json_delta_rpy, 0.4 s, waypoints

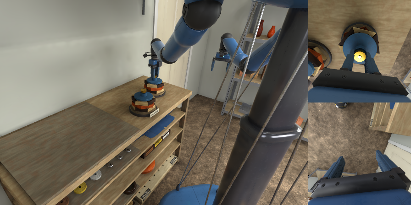R 636 -261 189, 0 0 -100, 46 89 0, 94. L 692 212 136, -1 0 -100, 59 -81 0, 33. Base. Camera -510 489 613, 85 -20 -49, -20 -98 5

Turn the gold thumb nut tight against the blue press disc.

{"right": {"position": {"x": 0.2, "y": 0.4, "z": 0.0}}, "left": {"position": {"x": 0.6, "y": 0.3, "z": -0.5}, "rotation": {"roll": 0.0, "pitch": 0.0, "yaw": -6.6}, "grip": 0.00}, "base": {"forward": -0.1, "left": 0.0, "turn_left": 0.0}}
